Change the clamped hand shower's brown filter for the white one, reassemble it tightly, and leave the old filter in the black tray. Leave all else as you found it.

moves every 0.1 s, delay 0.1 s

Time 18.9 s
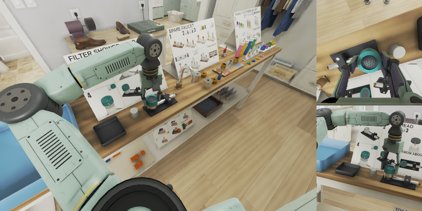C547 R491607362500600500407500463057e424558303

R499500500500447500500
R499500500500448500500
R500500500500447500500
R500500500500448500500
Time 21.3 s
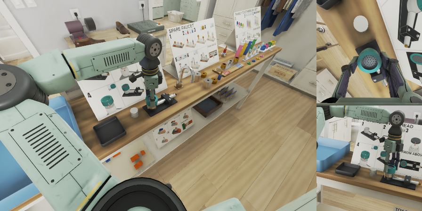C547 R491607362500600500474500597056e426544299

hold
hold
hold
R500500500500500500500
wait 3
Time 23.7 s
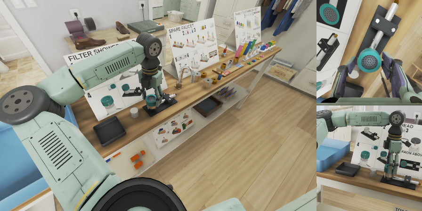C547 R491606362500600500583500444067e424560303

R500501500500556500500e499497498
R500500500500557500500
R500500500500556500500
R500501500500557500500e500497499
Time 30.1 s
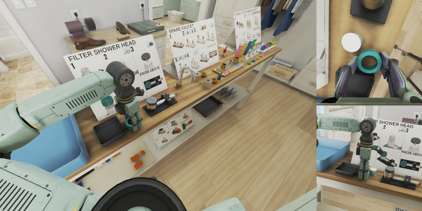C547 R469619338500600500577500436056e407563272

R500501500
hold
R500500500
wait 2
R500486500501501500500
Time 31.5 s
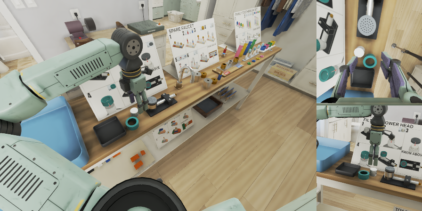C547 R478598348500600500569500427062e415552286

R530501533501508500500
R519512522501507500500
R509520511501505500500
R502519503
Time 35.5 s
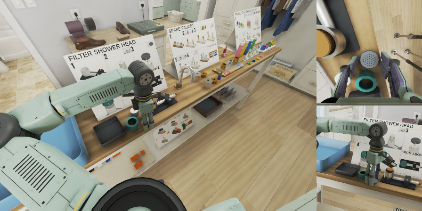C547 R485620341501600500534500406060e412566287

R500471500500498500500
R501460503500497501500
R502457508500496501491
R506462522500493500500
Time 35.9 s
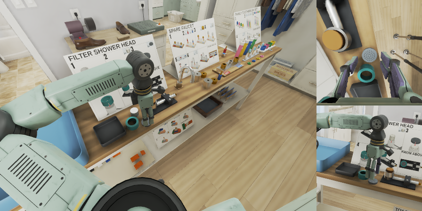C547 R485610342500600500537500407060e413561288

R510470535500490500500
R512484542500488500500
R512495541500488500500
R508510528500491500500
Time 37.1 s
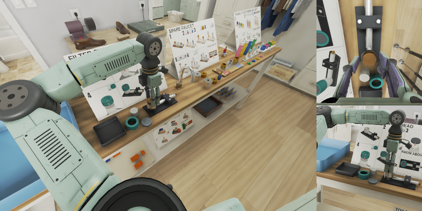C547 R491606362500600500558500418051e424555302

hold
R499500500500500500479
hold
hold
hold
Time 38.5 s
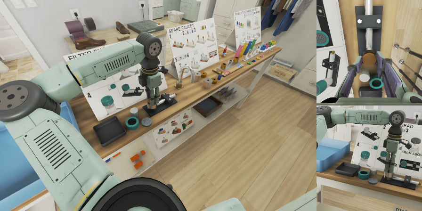C547 R491606362500600500558500418036e424555302

R500478500500497500500
R500470499500495500500
R496472496500494500500
R484479487500493500500
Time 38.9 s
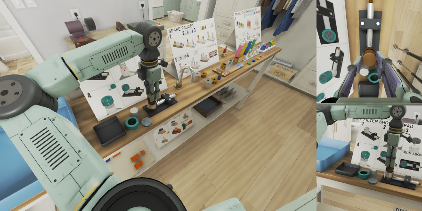C547 R490597362500600500562500421036e425551301

R472486477500491500500
R464495471500490500500
R461501468499490500500
R459504466499490500500
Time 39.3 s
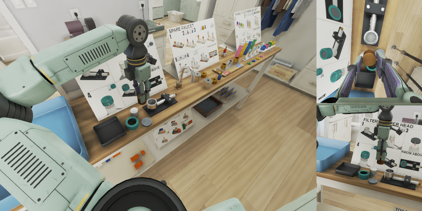C547 R478592352500600501572500430036e418548290

R458504466499490500500e478511453
R459504466499490500500
R459505467499490500500
R460506468499490501500e492494445
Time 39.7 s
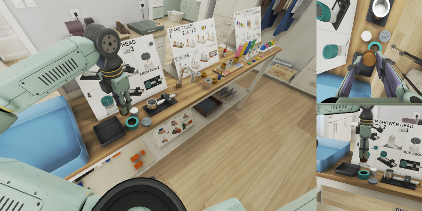C547 R461594338501600500581500441036e409552269

R464509470500490501500e497491447
R475514479500491500500
R486520488499493500500
R494518496499495500500
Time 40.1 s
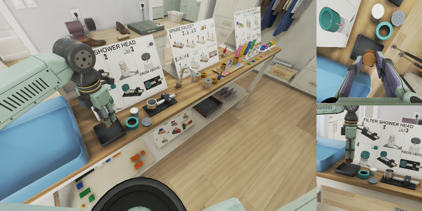C547 R448599327500600500588500453036e406552249

R498513499500496500500
R500508500
R500505500500499500500
R500503500
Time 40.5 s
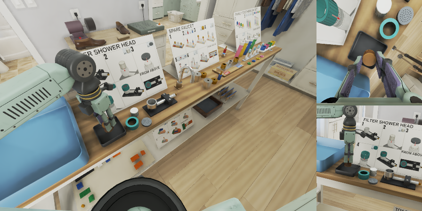C547 R447604326500600500590500457036e406555247

hold
hold
R500509500
R500517500
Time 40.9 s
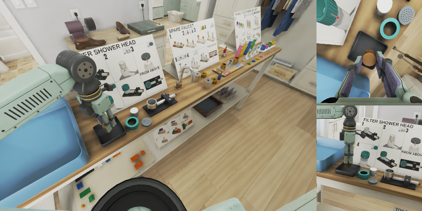C547 R447605326500600500591500458036e406555247

R500518500
R500513501
R500508500
R500505500500500500515
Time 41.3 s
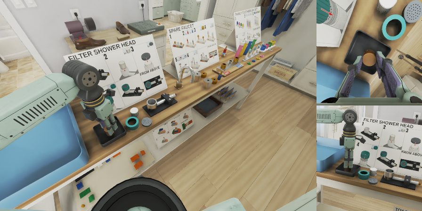C547 R447612327500600500591500458036e405558247

R500503500
hold
hold
hold
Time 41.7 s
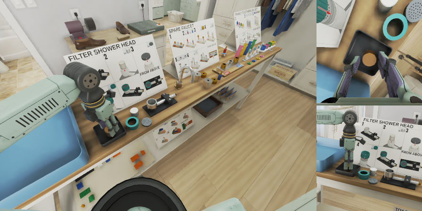C547 R447613326500600500591500458051e405559247

hold
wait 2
R500488500500498500500
R500475500500496500500
R503467503500493501500
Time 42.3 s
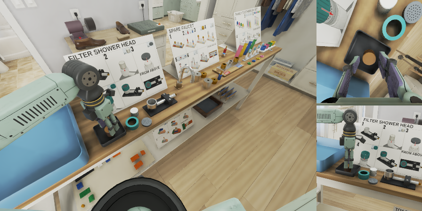C547 R447610326500600500591500459051e405558247

R507467509500491500500
R517478521500489500500
R526490531500486500500
R533499537500485500500
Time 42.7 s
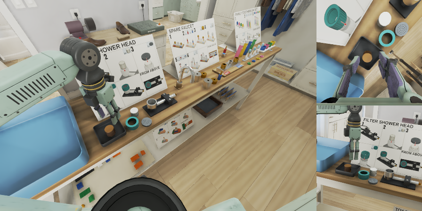C547 R452599333500600500596500473051e407549252

R533502538500485500500
R531505536501485500500e511503548
R527509532501485500500e508512543
R519515523501487500500
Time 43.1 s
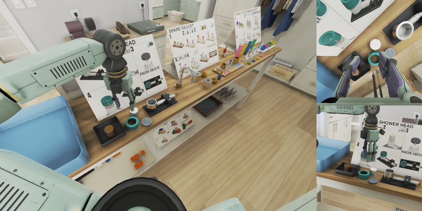C547 R465599348500600500600500495051e412545272

R511517513501491500500
R505515505501494500500
R501511502500496500500
R500508501
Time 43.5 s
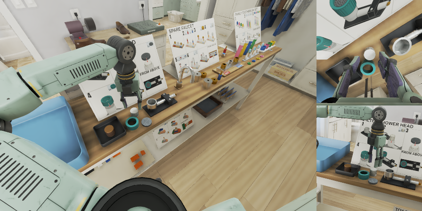C547 R470606353500600500600500507051e415548281

R500506500500499499500
hold
hold
hold
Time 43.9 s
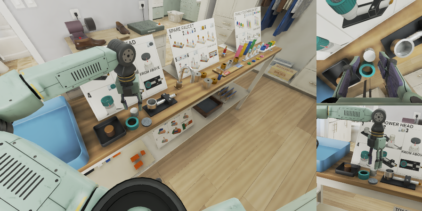C547 R470608353500600500600500509051e414549281

R500507500
R501512500
R501513500
R501509500
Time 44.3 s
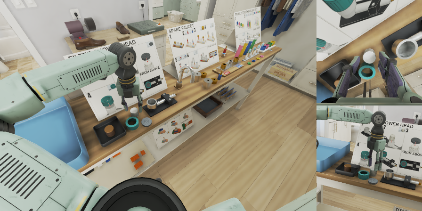C547 R470611353500600500600500509051e414550282

R500506499
R500504500
R500503500
R500501500
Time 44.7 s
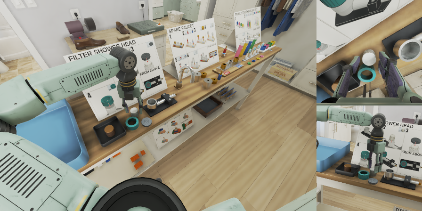C547 R470614353501600500600500509051e414551282

hold
R499499500501500500479
R500500500
hold
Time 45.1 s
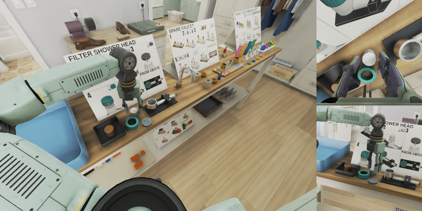C547 R470614353500600500600500509048e413551282

hold
hold
hold
R500500500500500500493
R500500500500500500504
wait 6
R500485500500502500500
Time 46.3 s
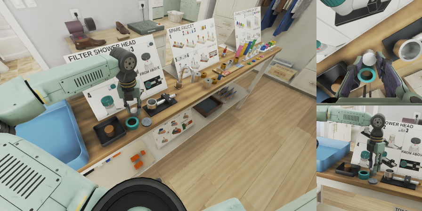C547 R470614353500600500600500509036e413551282

R501469501500505500500
R506459503499510501500
R513460506499514501500
R521470509500517500500
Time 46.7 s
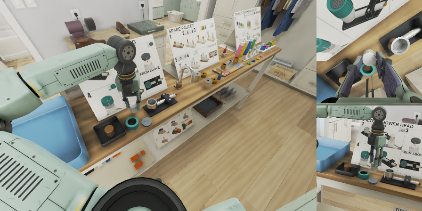C547 R471603353500600500600500501036e415547282

R527480512500519500500
R529490514500519500500
R531495514500520500500
R527502512500520500500
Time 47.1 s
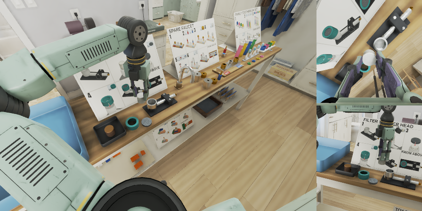C547 R481593358500600500597500475036e421544291

R522507510500518500500
R513511506500513499500
R506512502501509499500
R501510500501505500500
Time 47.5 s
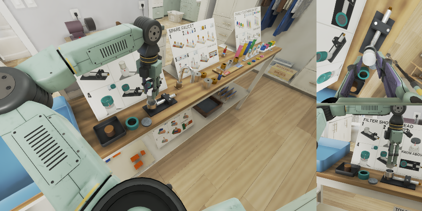C547 R490596362500600499587500451036e426546300

R500507500500503500500
hold
hold
hold
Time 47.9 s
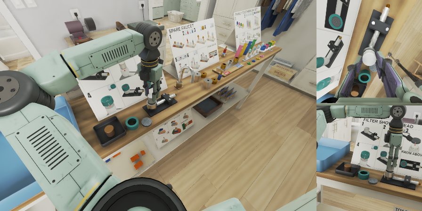C547 R491599362500600500584500446036e425548300

R499501500
R499503500
R500505499
R500505499
R500505500
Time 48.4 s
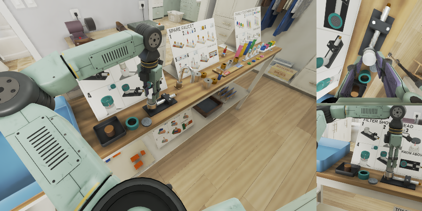C547 R491600362500600500585500447036e425549300

R500505500
R501505500
R500505500
R500506500
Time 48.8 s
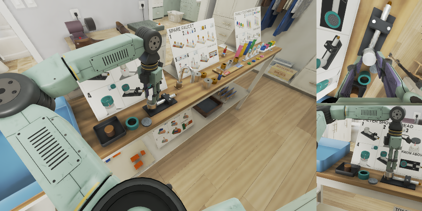C547 R491602362500600500585500447036e425550300

R500506500
R500505500
R500504500
R500505500
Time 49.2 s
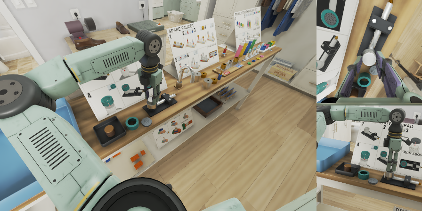C547 R491604362500600500585500447036e425551301

R500505500
R500504500
hold
hold
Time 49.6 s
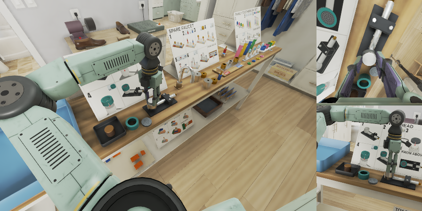C547 R491606362500600500585500447036e424552301

R500501500500500500513
hold
hold
hold
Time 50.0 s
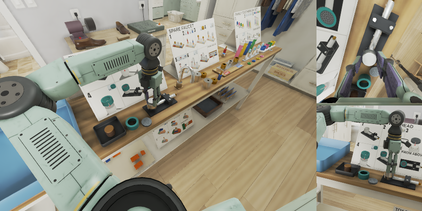C547 R491607362500600500585500447045e424552301

R500497500500501500500
R500487500500504500500
R499476498500507500513
R498475491500512500500
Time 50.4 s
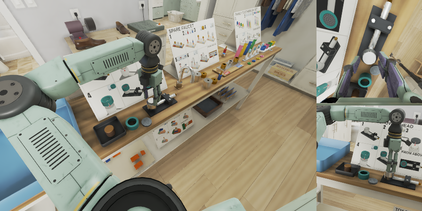C547 R491603362500600500583500444050e424551301

R495481483500516500500
R493493476500518500500
R493501474500518500500e486510485
R493506472500518500500
